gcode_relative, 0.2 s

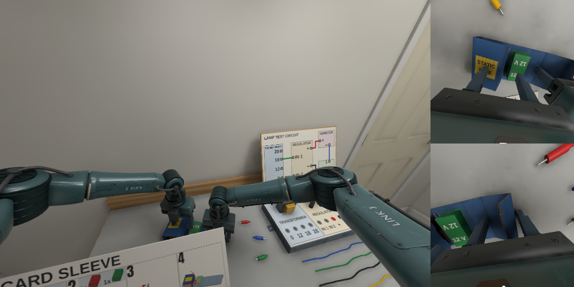R 441 -61 14, 0 0 -100, -30 -95 0, 61. L 478 75 64, -3 -6 -100, -31 -95 7, 61. Base. Camera 119 -11 593, 88 -10 -47, -11 -99 0

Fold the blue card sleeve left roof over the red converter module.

T1 G91 G1 X0.0 Y0.0 Z0.0 A0.0 B0.0 C0.0 S61.1
T2 G91 G1 X-1.1 Y-3.5 Z-3.2
